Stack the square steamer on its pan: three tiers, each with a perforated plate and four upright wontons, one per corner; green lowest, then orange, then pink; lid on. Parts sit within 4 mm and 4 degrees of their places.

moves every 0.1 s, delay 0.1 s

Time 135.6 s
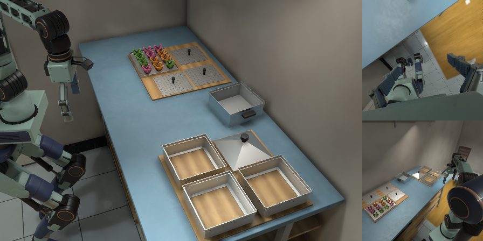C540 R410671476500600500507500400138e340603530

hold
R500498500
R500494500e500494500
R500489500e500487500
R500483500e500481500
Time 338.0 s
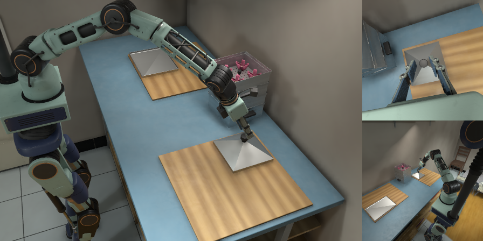C540 R556708488542589516536500407044e452606503

hold
R500504500
R499509500500499500500e503505503
R500514500e503507502
R500516501
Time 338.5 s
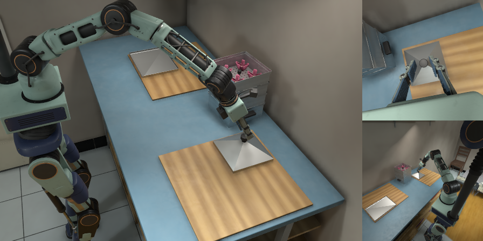C540 R556709488542589516536500407044e452607504

R500513500
R500510500
R500507500
R500504500
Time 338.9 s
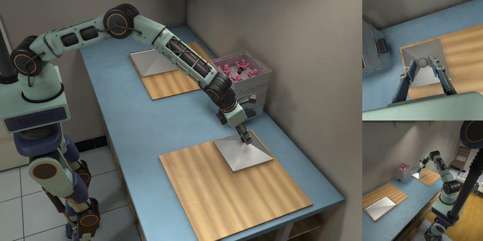C540 R555715488542589517537500407044e453610503

hold
R500500500
R500500500500500500460
R500500500500500500460
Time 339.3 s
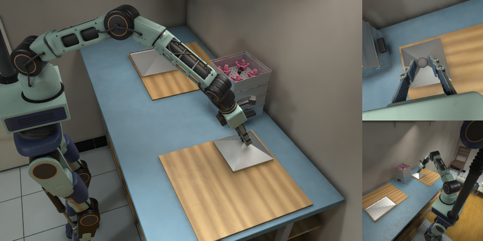C540 R555716488542589517537500407044e454611503

R500500500500500500460
R500500500500500500463
hold
hold
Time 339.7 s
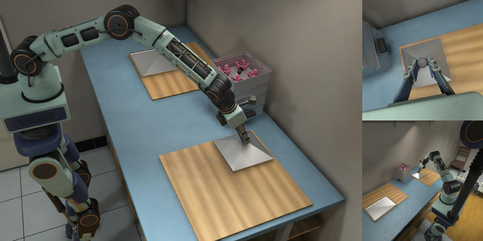C540 R555717488542589517537500407029e454610503

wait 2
R500493500
R500484500
R500468501
R500457503
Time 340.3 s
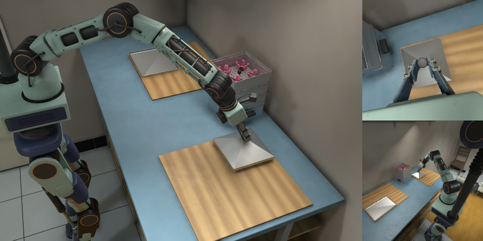C540 R555712488542589517537500407029e453609503

R500449507
R500449510
R500449511
R500448512500499500500
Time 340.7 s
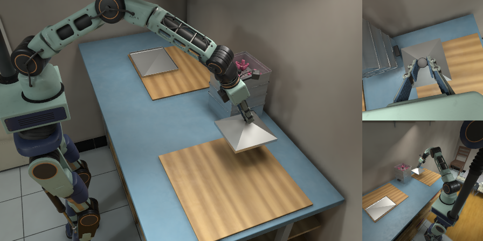C540 R556690492542589517537500407029e448599507

R500448511
R500449511
R500448512
R500450514500499499500
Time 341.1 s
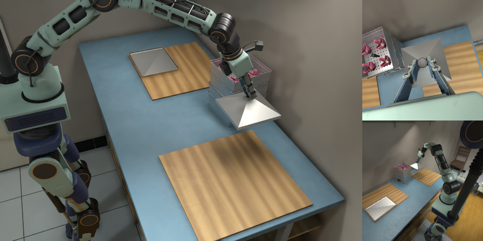C540 R556668497541590517537500407029e443592510

R500460521
R500472530500499500500e497496515
R501484542500498500500e497497521
R500495549500497500500
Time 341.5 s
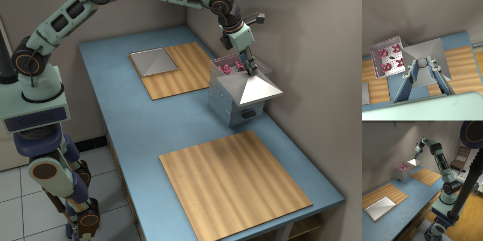C540 R556652508541589517539500408029e441588514

R500499552
R500499553501498500500
R500499554501497500500
R500500553500497499500
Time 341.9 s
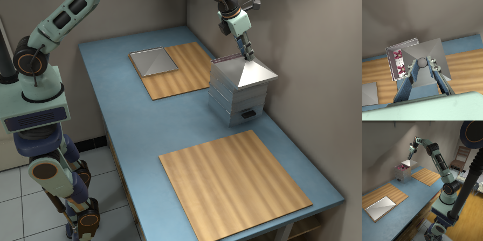C540 R556652531541589519542500409029e440588524

R500502549500498499500
R500504546501498500500
R500508532
R500511517500499500500
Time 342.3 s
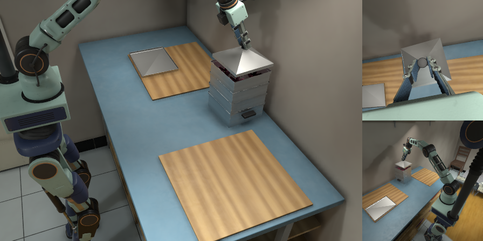C540 R557653551540589520545500411029e440590532

R499506506
R499501501
hold
hold
hold
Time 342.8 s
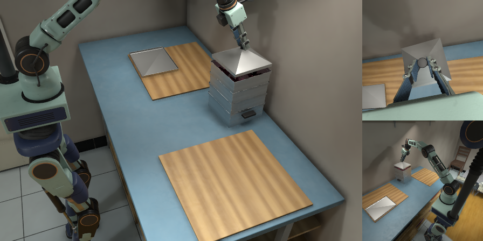C540 R557656554540589520546500411029e440591534

R500506499
R500512498
R500514499
R499510500
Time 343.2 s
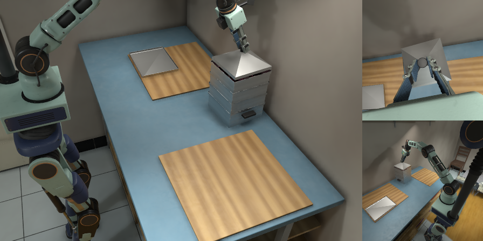C540 R557659554540589520546500411029e440591534

R499507500
R500504500
R500502500500500501500
hold
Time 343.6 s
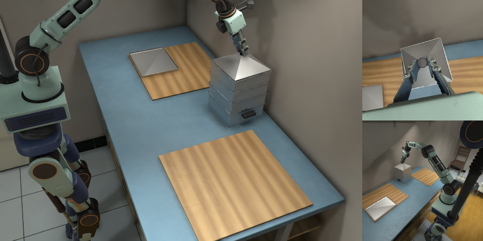C540 R557662554540589521546500411029e440592535

hold
R500500500500500500511
hold
hold
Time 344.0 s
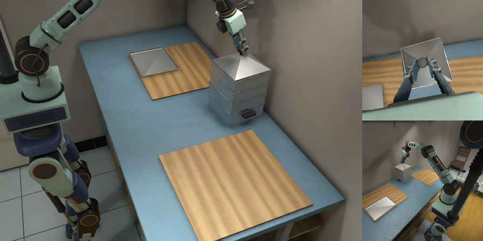C540 R557662554540589520546500411031e441592535

hold
hold
hold
R500494500
R499487499
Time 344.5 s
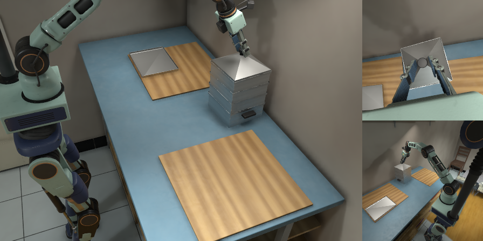C540 R557662554540589520546500411040e441592535

R499477499
R496469499
R487466497
R476467495e476474501
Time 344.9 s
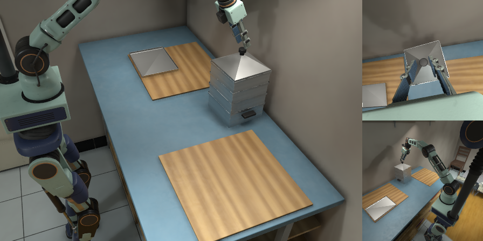C540 R555651553540589520545500411040e440590534

R468474494
R467481494
R475491494
R484499496
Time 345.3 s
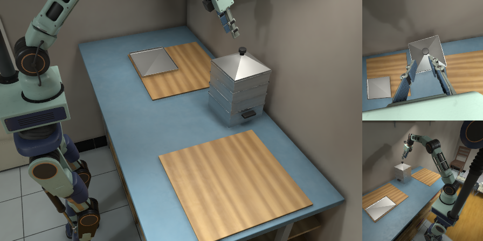C540 R542640551541589520545500411040e427578534

R493503499
hold
hold
hold
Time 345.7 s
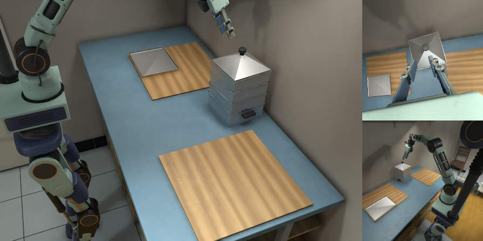C540 R540641550540589520545500411040e423574533

hold
hold
hold
hold
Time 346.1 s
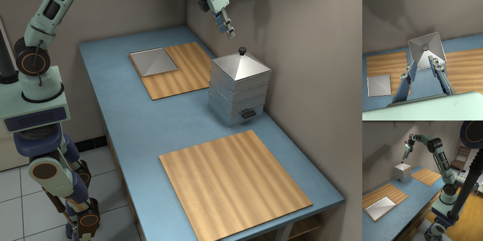C540 R540641550540589520545500411040e423575533

hold
hold
hold
hold
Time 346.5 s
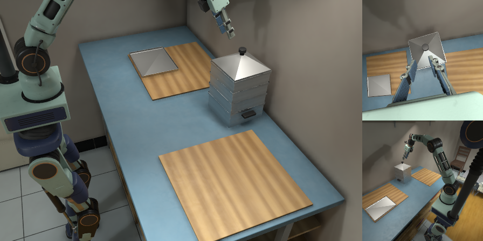C540 R540641550540589520545500411040e423575533

done
